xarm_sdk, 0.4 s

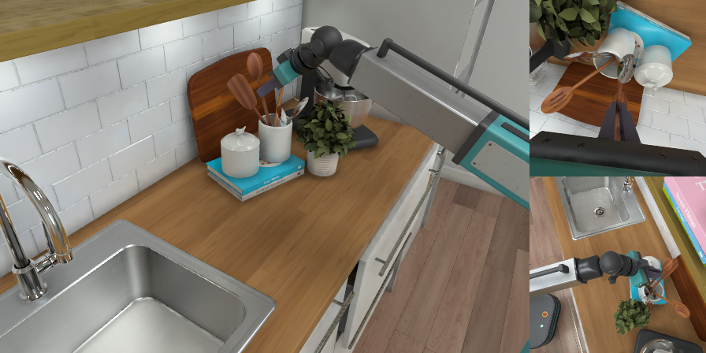R 942 286 275, 74 17 -65, -35 92 -16, 10. Camera 7 829 692, 72 -43 -55, -49 -87 3
arm.set_servo_cartesian([942.0, 286.2, 275.0, -165.9, 47.7, -148.5])
arm.set_gripper_position(63)

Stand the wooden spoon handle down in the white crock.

arm.set_servo_cartesian([941.6, 286.4, 263.8, -164.6, 47.5, -147.6])
arm.set_gripper_position(0)
